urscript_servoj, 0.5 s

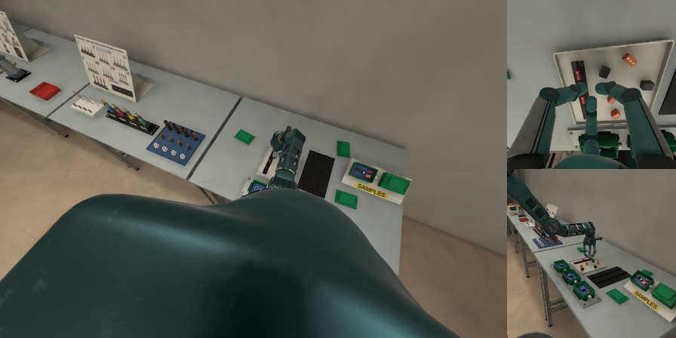R joints -6 29 58 35 -62 121, 571 115 59, 0 4 -100, -57 -82 -3, 16, tips 0 -16 153, 14 8 153, -14 8 152. Torso joints 836. Base. Camera 85 27 859, 39 19 -90, 43 -90 0
servoj([-0.1057, 0.4991, 1.0151, 0.6195, -1.0869, 2.1197])
rq_move(228)
set_thumb([0.000, -0.016, 0.153])
set_index([0.014, 0.008, 0.153])
set_middle([-0.014, 0.008, 0.152])
set_torso([0.836])
set_base([0.000, 0.000, 0.0000])

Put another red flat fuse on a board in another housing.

servoj([-0.1368, 0.6006, 0.8238, 0.6838, -1.0513, 1.9945])
set_thumb([0.000, -0.017, 0.153])
set_middle([-0.014, 0.008, 0.153])
